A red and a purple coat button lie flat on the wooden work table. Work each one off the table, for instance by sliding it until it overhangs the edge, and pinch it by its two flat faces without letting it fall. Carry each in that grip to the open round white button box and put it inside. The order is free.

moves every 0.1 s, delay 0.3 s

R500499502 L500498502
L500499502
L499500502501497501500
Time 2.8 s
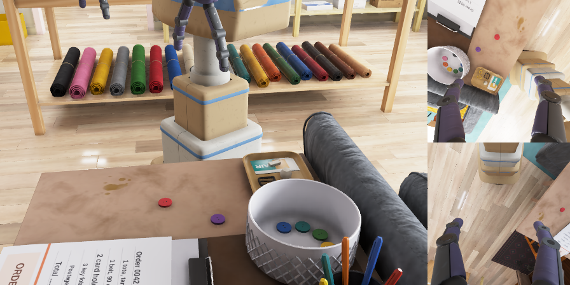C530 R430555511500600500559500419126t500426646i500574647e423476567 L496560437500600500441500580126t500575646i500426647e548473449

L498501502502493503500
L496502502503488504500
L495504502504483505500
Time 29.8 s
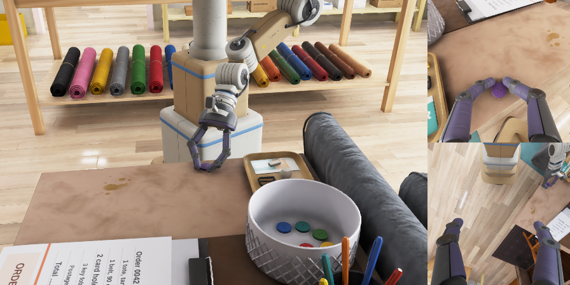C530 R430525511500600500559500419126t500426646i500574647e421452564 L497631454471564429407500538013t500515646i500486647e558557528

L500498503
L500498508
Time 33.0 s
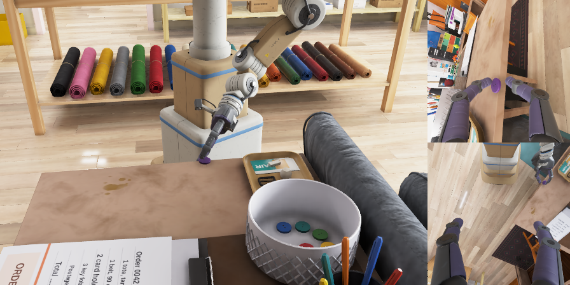C530 R430525512500600500559500419126t500426646i500574647e421452564 L496633466455545423483581557024t500520646i500480647e559558523

L501498501493509492500
hold
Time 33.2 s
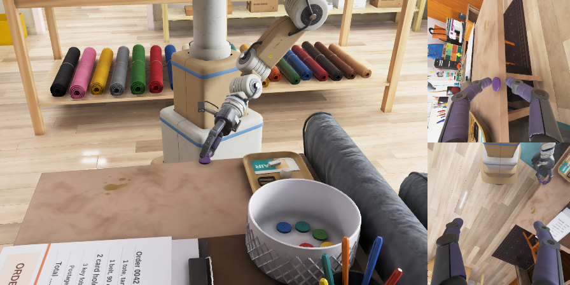C530 R430525512500600500559500419126t500426646i500574647e421452564 L497634467452543424498586550024t500520646i500480647e562558521

L500499501499501499500
hold
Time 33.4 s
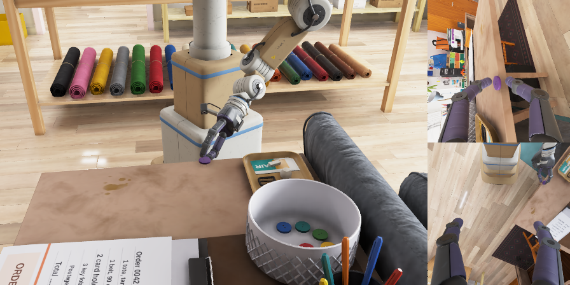C530 R430525512500600500559500419126t500426646i500574647e421452564 L497633467450542425505589546024t500520646i500480647e562558520

hold
Lt500495500i500505500
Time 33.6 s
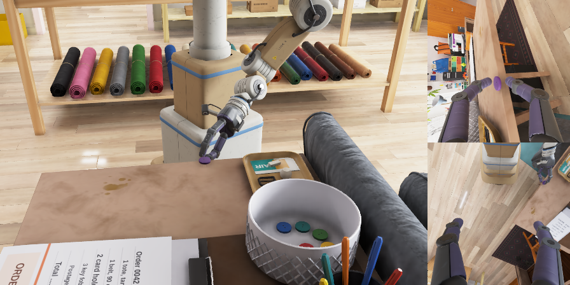C530 R430525511500600500559500419126t500426646i500574647e421452564 L497633467449542425508589545024t500520646i500480647e563558519

L501498500
Lt500495500i500505500
Lt500495500i500505500
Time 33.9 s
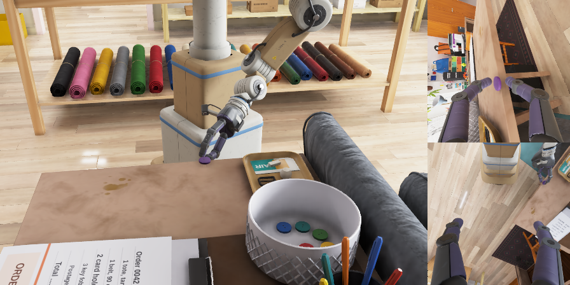C530 R430525512500600500559500419126t500426646i500574647e421452564 L497633467449542425508589545024t500520646i500480647e563558519

Lt500495500i500505500
Lt500495500i500505500
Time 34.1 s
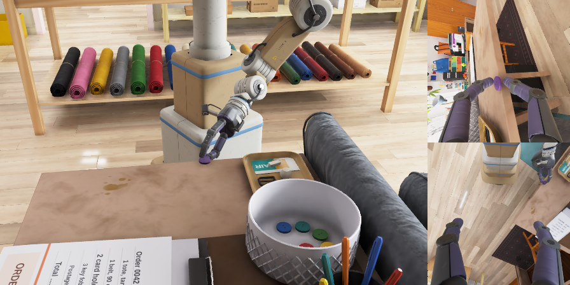C530 R430525512500600500559500419126t500426646i500574647e421452564 L497633466449542425508589545016t500516646i500483647e563558519

Lt500495500i500505500
Lt500495500i500505500
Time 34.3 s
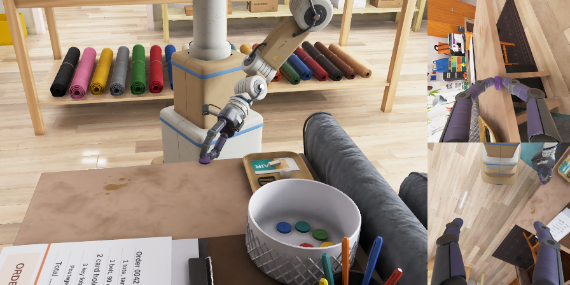C530 R430525511500600500559500419126t500426646i500574647e421452564 L497633466449542425508589545010t500513646i500486647e563558519

L500498501t500498499i500503499
L500497500t500495497i500508496
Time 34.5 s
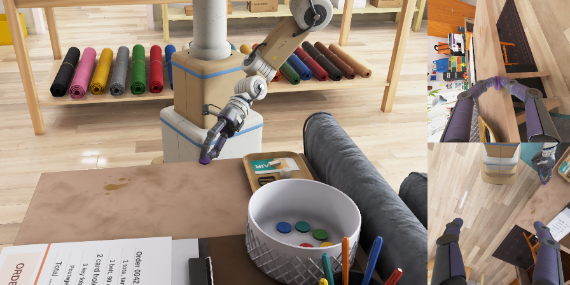C530 R430525512500600500559500419126t500426646i500574647e421452564 L497633466449542425508589545005t500511646i500489647e563558519

L500494500t500492496i500512494
L500491501t500494497i500509496
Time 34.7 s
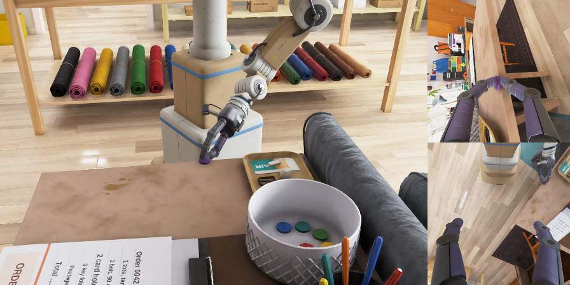C530 R430525512500600500559500419126t500426646i500574647e421452564 L497633467449542425508589545004t500510647i500489648e563558519

L501486500t500496498i500504498
L502483498t500497499
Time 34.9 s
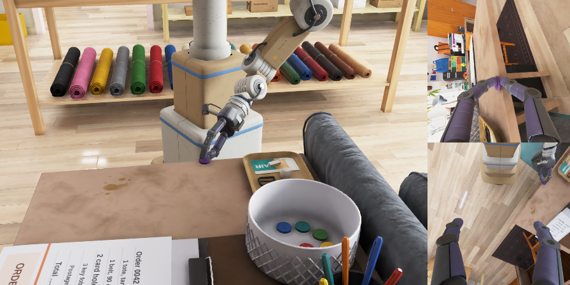C530 R430525512500600500559500419126t500426646i500574647e421452564 L497633467449542425508589545002t500510646i500491647e563557519

L503483495
L504486494i500506498e512496491
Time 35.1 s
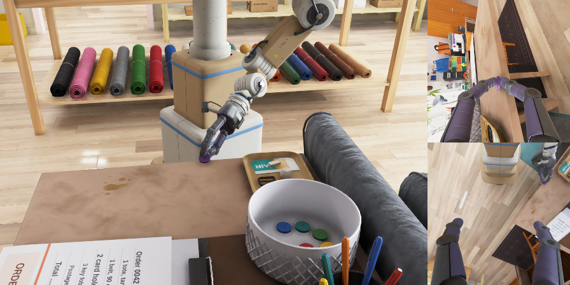C530 R430525512500600500559500419126t500426646i500574647e421452564 L497631467449542425508589545001t500509646i500491646e565557519

L503491496
hold
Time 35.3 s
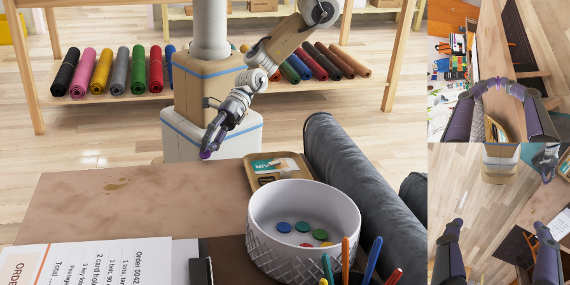C530 R430525511500600500559500419126t500426646i500574647e421452564 L498627466449542425508589545002t500508645i500490646e568556518

L500498501
hold
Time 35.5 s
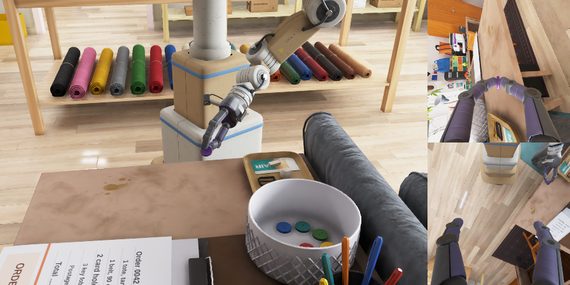C530 R430525511500600500559500419126t500426646i500574647e421452564 L499625464449542425508589545002t500509646i500490646e570555517

L501498500
L505494493503497500500
L509488485506495499500
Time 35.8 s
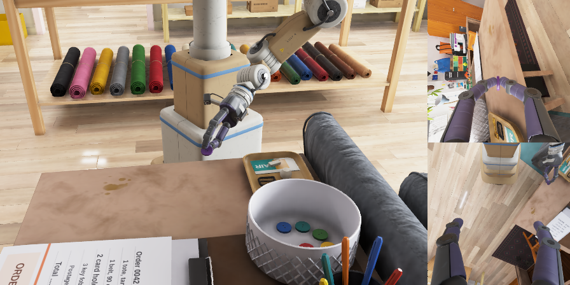C530 R430525512500600500559500419126t500426646i500574647e421452564 L499625464449542425508589545002t500509646i500490647e571555516

L514481475508493499500
L517476468509492499500
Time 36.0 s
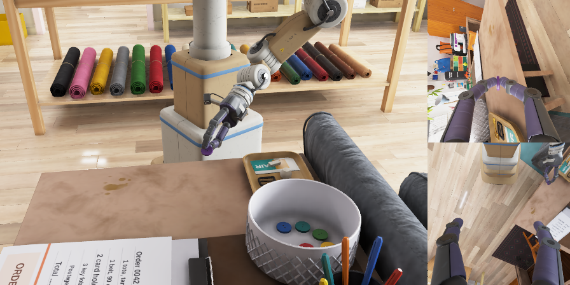C530 R430525512500600500559500419126t500426646i500574647e421452564 L499624463449543425508589545002t500509646i500490647e571555516

L520473463510491499500
L522471460510490499500
